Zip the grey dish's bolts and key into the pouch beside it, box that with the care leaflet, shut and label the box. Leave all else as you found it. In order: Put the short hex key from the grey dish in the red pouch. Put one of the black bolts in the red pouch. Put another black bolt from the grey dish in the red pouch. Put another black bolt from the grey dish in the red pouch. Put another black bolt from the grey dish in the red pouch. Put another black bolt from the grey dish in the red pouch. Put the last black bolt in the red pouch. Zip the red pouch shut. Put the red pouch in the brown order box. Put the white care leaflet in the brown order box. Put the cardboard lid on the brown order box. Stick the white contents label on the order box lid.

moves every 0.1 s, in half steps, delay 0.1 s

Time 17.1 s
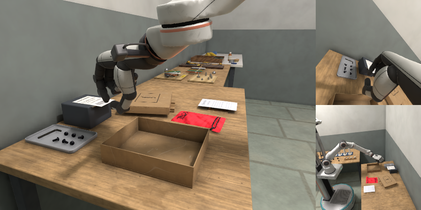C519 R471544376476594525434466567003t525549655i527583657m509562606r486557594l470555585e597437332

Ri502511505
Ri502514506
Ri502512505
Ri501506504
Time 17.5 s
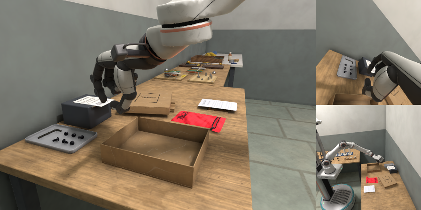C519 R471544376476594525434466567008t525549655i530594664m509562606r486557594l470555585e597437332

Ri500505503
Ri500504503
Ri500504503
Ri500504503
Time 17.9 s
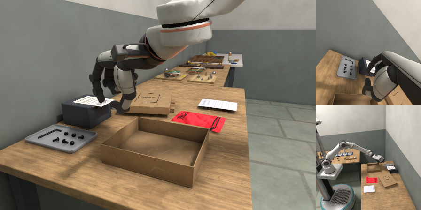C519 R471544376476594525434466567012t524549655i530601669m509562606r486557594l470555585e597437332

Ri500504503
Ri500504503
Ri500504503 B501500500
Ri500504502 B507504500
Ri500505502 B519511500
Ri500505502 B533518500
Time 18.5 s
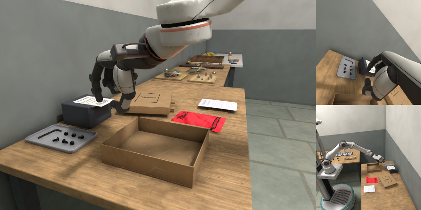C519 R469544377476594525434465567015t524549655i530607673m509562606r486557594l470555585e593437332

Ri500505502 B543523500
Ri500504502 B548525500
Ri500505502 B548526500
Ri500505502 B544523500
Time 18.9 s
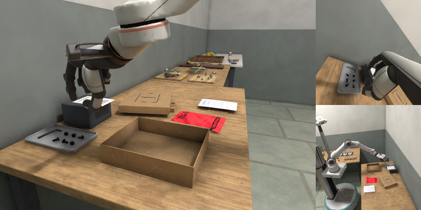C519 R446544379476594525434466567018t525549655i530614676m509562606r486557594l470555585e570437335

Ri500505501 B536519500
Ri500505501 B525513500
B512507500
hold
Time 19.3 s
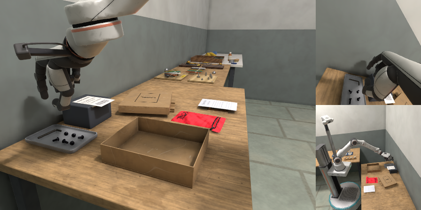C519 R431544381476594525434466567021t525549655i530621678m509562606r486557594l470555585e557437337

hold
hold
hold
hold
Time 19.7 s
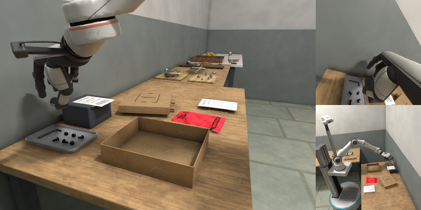C519 R431544381476594525434466567022t525549655i530622678m509562606r486557594l470555585e558437336

hold
hold
R504474506498496490500
R504454511495490482500
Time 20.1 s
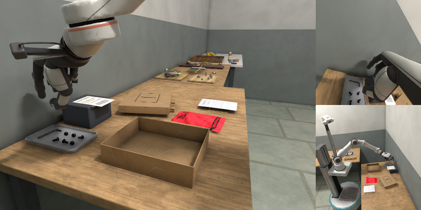C519 R431543382479595524432468566022t525549655i530622678m509562606r486557594l470555585e558437337

R503452512492486480500
R506472512490482480500
R505488513490478480500
R505498513489476481500
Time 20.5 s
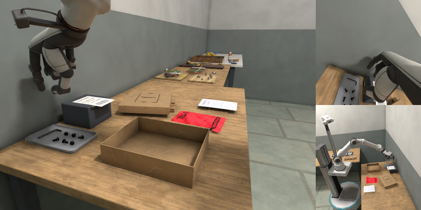C519 R432537384491598516420484558022t525549655i530622678m509562606r486557594l470555585e560435341

R506512512489474486500
R506522512489472490500
R507534512488470492500
R507544512489470495500
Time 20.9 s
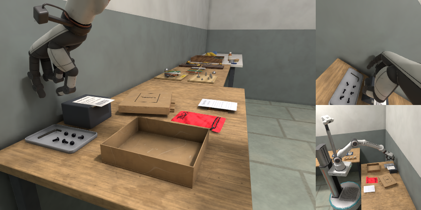C519 R433541385499600507409496540022t525549655i530622678m509562606r486557594l470555585e559438347

R507556512492472498500
R508562511493476501500
R508566511495480502500
R507562508495484502500
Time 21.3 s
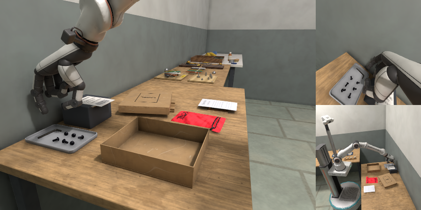C519 R434555387499600502403499522022t525549655i530622678m509562606r486557594l470555585e556445353

R506544505496490503500
R504518500
hold
R503498499500500500500
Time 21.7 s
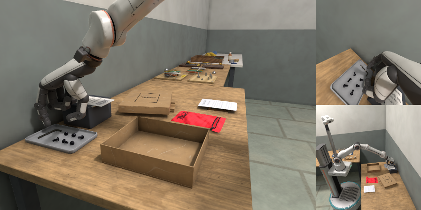C519 R434561388498600500402498518022t525549655i530622678m509562606r486557594l470555585e555448355

hold
hold
R502500501
R504504502
R504508502
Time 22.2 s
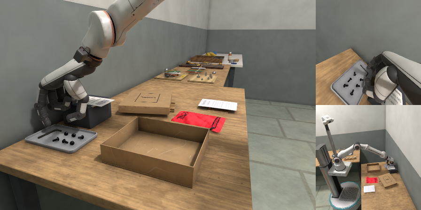C519 R434561388498600500402498518022t525549655i530622678m509562606r486557594l470555585e555448355

R503510499
R503510499
R503510499
R502508501
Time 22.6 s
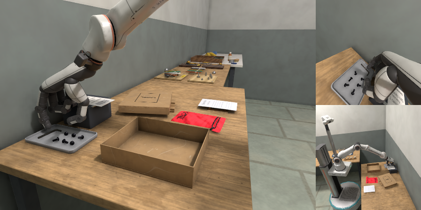C519 R434564388498600500402498518022t525549655i530622678m509562606r486557594l470555585e554450355

R502508501
R504508502
R504508500
R502498501
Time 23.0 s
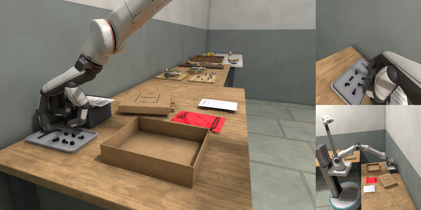C519 R434566388498600500402498518022t525549655i530622678m509562606r486557594l470555585e554450355

R503496499
Ri500500501
hold
hold
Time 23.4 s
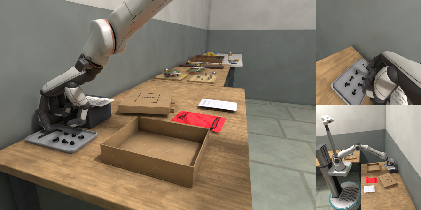C519 R434565388498600500402498518022t525549655i530622678m509562606r486557594l470555585e554450355

hold
hold
R506500496i500499499
R511500490i500500498
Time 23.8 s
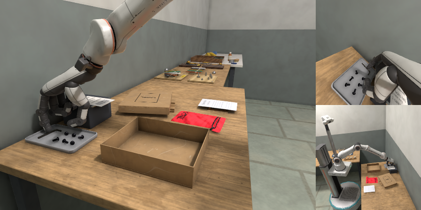C519 R434565387498600500402498518022t524549655i530622679m509562606r486557594l470555585e554450355

R514498485i500501498
R515498483i500501499
R514498485
R514500485i500499501
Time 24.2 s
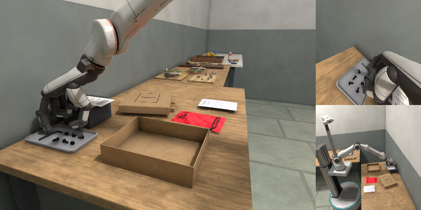C519 R437566384498600501402498518023t524549655i530623677m509562606r486557594l470555585e555447354

R511500490
R506498496i500499502
Ri500497502
hold
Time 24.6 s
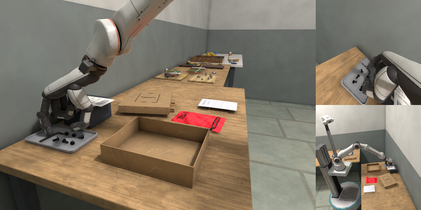C519 R438566382498600501402498518023t525549655i530623678m509562606r486557594l470555585e556446353

Rt499496502i498497501
R502498501t499485500i492495499
R499492502t500492500i492491499
R494492504500504500500i494491496
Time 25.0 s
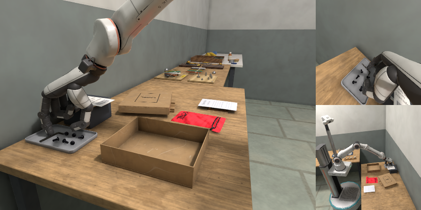C519 R438565382498600500402498518029t524540655i524619679m509562606r486557594l470555585e556446353

R487494505500510500500t501503500i499489487
R483498503500512500500i502488479
R483500503500512500500t500500499i502490483
R485502504500510500500i502490491
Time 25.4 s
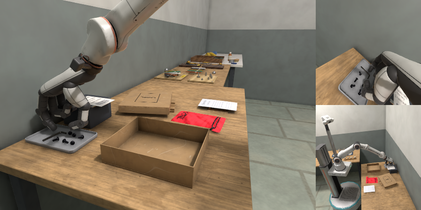C519 R435565383498600500403498525020t525541655i523602661m509562606r486557594l470555585e554448352

R485500504501510503500i501490498
R486502502501512503500t500501500i501489499
R484500501502512501500t500504500i501489500
R485502504502512501500t500509500i500495500
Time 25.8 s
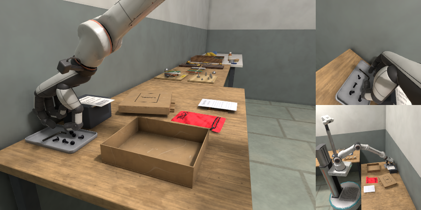C519 R431566384498600500406498533014t524541654i525590656m509562605r486557594l470555585e552452351

R485502504500512500500i500496500
R485502504500510500500t501503498i501494497m500500498r500500498l500500499
R485502504502510501500t502509495i503485493m500500495r500500496l500500497
R490502502501508503500t502517491i504478489r500500496l501500496
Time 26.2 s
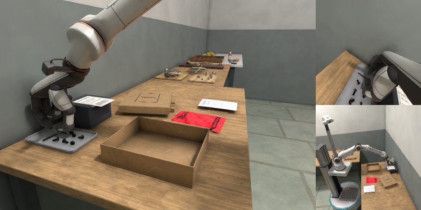C519 R427567385498600501409498541003t525548653i526583655m509562604r486557593l470555584e549456350

Rt502518492m500500495r500500496l501501496
R502498501t499494504i497512506m500500504r500500503l500500503
Rt499492505r500500503l500500503
Rt499494504i495511505
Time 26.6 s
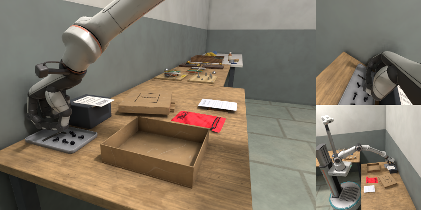C519 R426567385497600501410497543000t525555651i530577653m509562602r486557591l470555582e549457350

R504498502503494499500t499495502i497505501r500500502l500500502
R505500504504484497500m500500501
R506500505505478498500
R506500505505476498500
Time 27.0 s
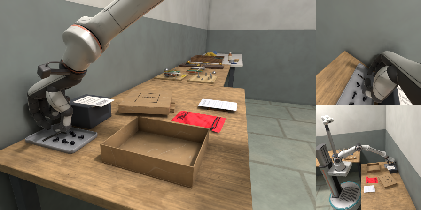C519 R426567385499600503407497536004t524548654i525585656m509562605r486557594l470555585e549457351

R505498503505474498500l501500500
R505500504504476497500
R505500504503484499500
R504498502500494500500t500501500
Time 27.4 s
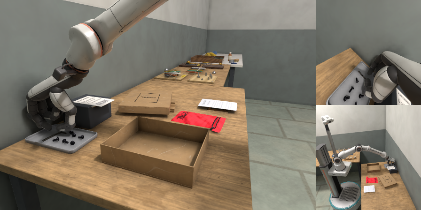C519 R427568386500600507402498519005t524547655i525585656m509562606r486557594l470555585e550458353

hold
hold
hold
R502504501
R502512501
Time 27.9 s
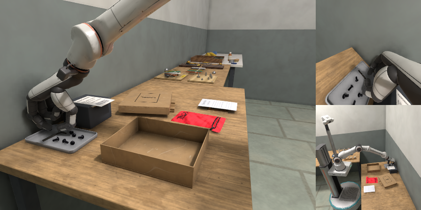C519 R427568386499600507402498517004t524548654i525585656m509562606r486557594l470555585e549458353

R504518500
R504516500501500503500
R503508499
hold
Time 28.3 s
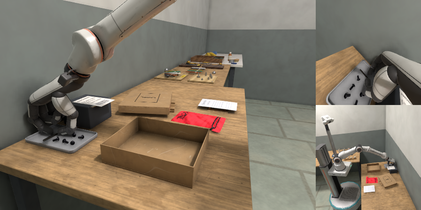C519 R427571386499600507402497517004t524548654i525585656m509562606r486557594l470555585e549460353

Ri500501501
hold
Rt501502500i500499501
Rt500504500i500496501
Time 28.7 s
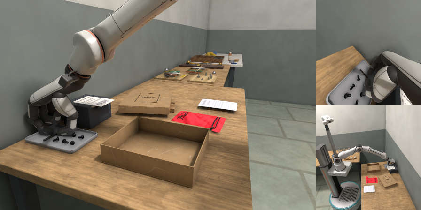C519 R427571386498600507402497517004t524549654i526585656m509562606r486557594l470555585e549460353

hold
Rt500504500i500496500
R504502500t500503500i500496500
Rt500503500i500496500
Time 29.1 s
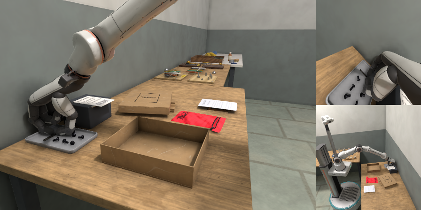C519 R426571386498600507402497517000t524553654i526581656m509562606r486557594l470555585e549460353

Rt500503500i500496501
Rt500503500i500496501
R504500500t500504500i500496501
Rt500500499i500500501
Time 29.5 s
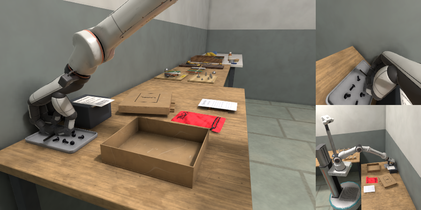C519 R426571386498600507402497517000t524556655i526577657m509562605r486557594l470555585e549459353

Rt501502498i501498498m500500498r500500498l500500498
Rt501504497i501497497m500499495r500500496l500500496
Rr500500496l501500496
Ri500497499m500500495r500500496l501501496
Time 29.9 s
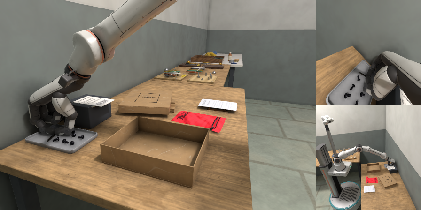C519 R427571386498600507402497517000t524556654i527577656m509561602r486557591l470555582e549460353

Rm500500495r500500496l501501496
Rr500500496
Rm500500496r500501496l500501497
Rm500500496r500501496l500501497
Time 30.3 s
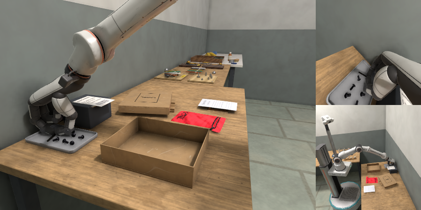C519 R427571386498600507402497517000t524556654i526577656m509561597r486557586l470556578e549460353

R502498501
R503490499m500500496r499501496l500501497
R503482499
R504474497m500501497r499501498l500501498
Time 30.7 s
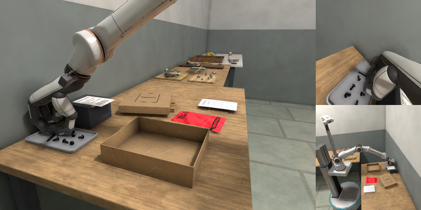C519 R427571386499600507402497517000t524556654i526577656m509561592r486558582l470558574e549458353

R506470496m500502498r500502498l500501498
R512460493i501497499
R521452493498502499500m500502499r500502499
R533450496497506496500r499502499
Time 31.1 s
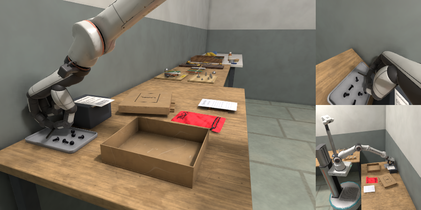C519 R428564385498600508402497518000t525557654i527576656m509563589r486560580l469559572e552451352

R544452501494510495500
R558458508489518490500
R574464513486526489500
R581470517486530487500
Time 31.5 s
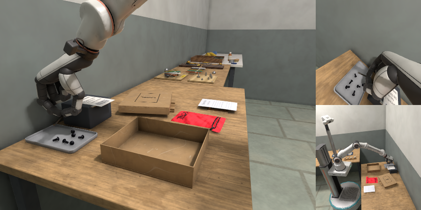C519 R439554385503600501404502528000t525557654i527576656m509564589r485561579l469559572e559439351

R581474517487532485500
R583480517487532485500
R583484517489532486500
R581486517491534487500
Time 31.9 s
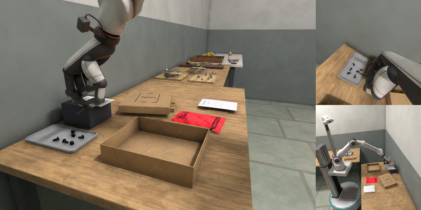C519 R457549388510599490414514549000t525557654i527576656m509564589r485561579l469559572e568429351

R581488517492534485500
R583490516494534486500
R582492515495534487500
R580494514495534487500
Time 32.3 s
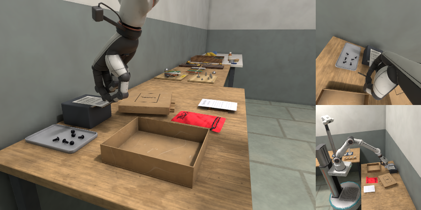C519 R475547390514597481431524569000t525557654i527576656m509564589r485561579l469559572e575422350

R582498515497536488500
R582500515500536487500
R580500514500534487500
R580500514502534487500
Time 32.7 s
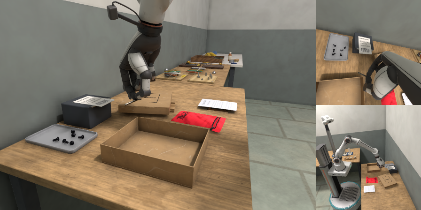C519 R492546393515595475454530584000t525557654i527576656m509564589r485561579l469559572e582417349

R580504514503534488500
R583506513504536487500
R583506513506536487500
R583508513508534488500t500503499i500496498
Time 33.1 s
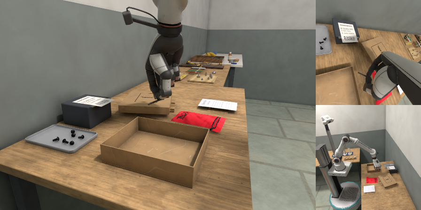C519 R510547395515595472481530593000t525557654i527576656m509564589r485561579l469559572e587413348

R579510511508534488500
R581514512511534487500
R581516512512532488500
R582518510513532486500
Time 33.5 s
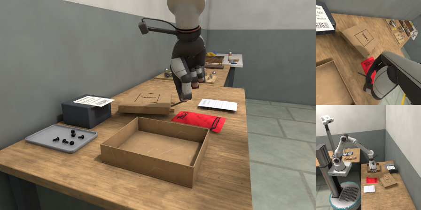C519 R527550398515596475507524597000t525557654i526576656m509564589r485561579l469559572e591411347

R583520511515532487500
R583522511516532485500
R582526510516530485500
R580532509519528484500
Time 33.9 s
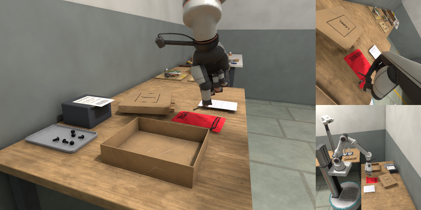C519 R545554400518596481532512594000t525557654i526576656m509564589r485561579l469559572e590412348

R575534510519526484500
R563530508516520485500
R548524505512514488500
R528514502508508493500
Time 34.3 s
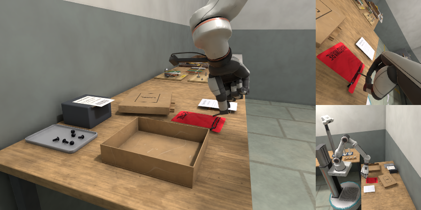C519 R560561402525596489548498587000t525557654i526576656m509564589r485561579l469559572e586415350

hold
hold
hold
hold
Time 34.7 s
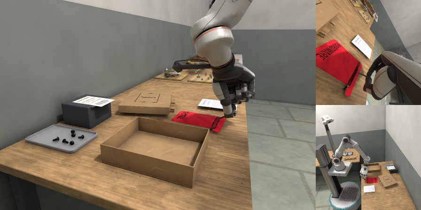C519 R562562402527596490550495586000t525557654i526576656m509564589r485561579l469559572e585416351

hold
R501500498
R501502498
hold
R502500501
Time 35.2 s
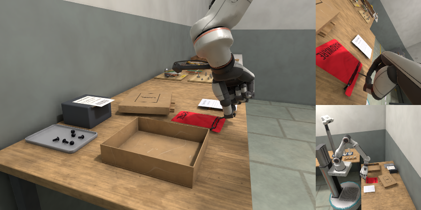C519 R562563402527596490550494586000t525557654i526576656m509564589r485561579l469559572e584416351

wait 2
R503504499499500497500
R501516498495498491500
R501520498494498490500
R501514498
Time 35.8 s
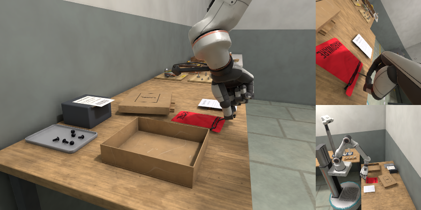C519 R562565402531594488549494587000t525557654i526576656m509564589r485561579l469559572e581419352

R500508500501500503500
R499508502
R496506503504500506500
R494502504505500509500
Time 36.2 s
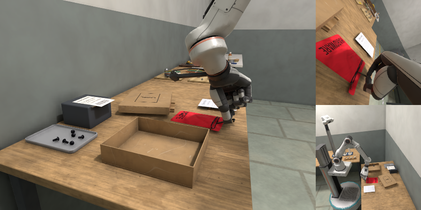C519 R562567402530595488549495587000t524557654i526576656m509564589r485561579l469559572e580419353

R494500504506498512500
R494502504507498512500
R496502503506500510500
hold
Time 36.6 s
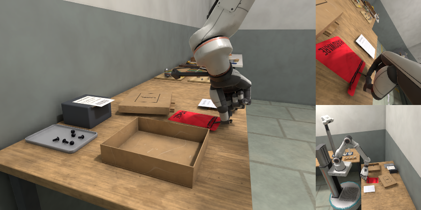C519 R560568403523597493549494587000t524557654i526576656m509564589r485561579l469559572e581418352

R500498500
hold
hold
R501496498497502496500
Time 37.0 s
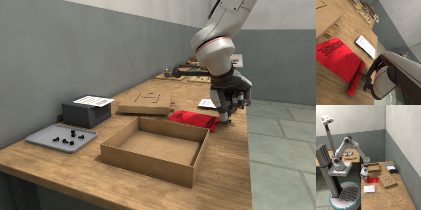C519 R559568404522597494549494587000t524557654i526576656m509564589r485561579l469559572e582418352

R498490495495506493500
R495488496493508488500
R494486499492506485500
R495490502492502489500
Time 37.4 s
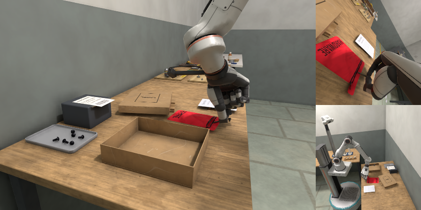C519 R558566403529595488553494585000t524557654i526576656m509564589r485561579l469559572e579420353

hold
hold
hold
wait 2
R502498501
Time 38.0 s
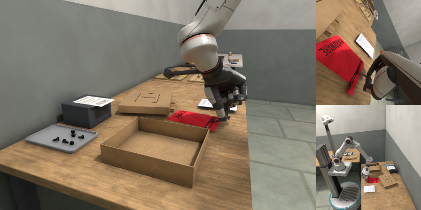C519 R558565403531594486553495585000t525557654i526576656m509564589r485561579l469559572e579420353

R502498501501500498500
R502498501
hold
hold
R499498502
